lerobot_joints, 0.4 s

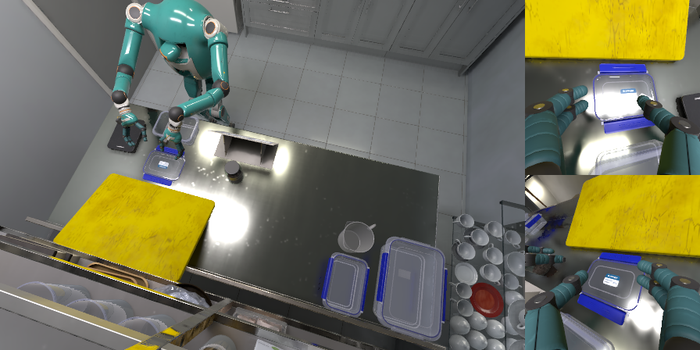R joints 67 16 -22 73 39 -60 112, 700 25 1027, 67 52 -54, 42 -85 -31, 69, tips 0 -44 145, 12 43 147, -12 43 147. L joints 72 40 -28 66 55 -77 113, 709 212 1018, 54 -21 -81, -11 -98 19, 69, tips 0 44 145, 12 -42 146, -12 -42 146. Torso joints 479. Base. Camera 1113 895 2246, -33 -14 -93, -31 95 -4
{"right_j1.pos": 67.2, "right_j2.pos": 16.4, "right_j3.pos": -22.0, "right_j4.pos": 72.8, "right_j5.pos": 39.0, "right_j6.pos": -59.8, "right_j7.pos": 112.0, "right_grip.pos": 55, "right_thumb_x.pos": 0.0, "right_thumb_y.pos": -43.5, "right_thumb_z.pos": 145.2, "right_index_x.pos": 11.5, "right_index_y.pos": 42.7, "right_index_z.pos": 146.6, "right_middle_x.pos": -11.5, "right_middle_y.pos": 42.9, "right_middle_z.pos": 146.9, "left_j1.pos": 72.5, "left_j2.pos": 39.5, "left_j3.pos": -27.5, "left_j4.pos": 66.0, "left_j5.pos": 55.1, "left_j6.pos": -77.1, "left_j7.pos": 112.8, "left_grip.pos": 55, "left_thumb_x.pos": 0.0, "left_thumb_y.pos": 43.9, "left_thumb_z.pos": 145.3, "left_index_x.pos": 11.5, "left_index_y.pos": -42.4, "left_index_z.pos": 146.2, "left_middle_x.pos": -11.5, "left_middle_y.pos": -42.4, "left_middle_z.pos": 146.3, "t1.pos": 479.0, "forward.pos": 0.0, "left.pos": 0.0, "turn_left.pos": 0.0}

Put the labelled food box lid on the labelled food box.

{"right_j1.pos": 64.1, "right_j2.pos": 13.9, "right_j3.pos": -22.7, "right_j4.pos": 65.3, "right_j5.pos": 39.1, "right_j6.pos": -51.3, "right_j7.pos": 106.5, "right_grip.pos": 55, "right_thumb_x.pos": 0.0, "right_thumb_y.pos": -43.7, "right_thumb_z.pos": 145.2, "right_index_x.pos": 11.5, "right_index_y.pos": 43.5, "right_index_z.pos": 146.5, "right_middle_x.pos": -11.5, "right_middle_y.pos": 43.2, "right_middle_z.pos": 146.9, "left_j1.pos": 69.6, "left_j2.pos": 35.8, "left_j3.pos": -28.5, "left_j4.pos": 60.4, "left_j5.pos": 52.3, "left_j6.pos": -70.2, "left_j7.pos": 110.6, "left_grip.pos": 55, "left_thumb_x.pos": 0.0, "left_thumb_y.pos": 43.3, "left_thumb_z.pos": 145.5, "left_index_x.pos": 11.5, "left_index_y.pos": -42.8, "left_index_z.pos": 146.2, "left_middle_x.pos": -11.5, "left_middle_y.pos": -42.8, "left_middle_z.pos": 146.3, "t1.pos": 478.9, "forward.pos": 0.0, "left.pos": -0.1, "turn_left.pos": 0.0}
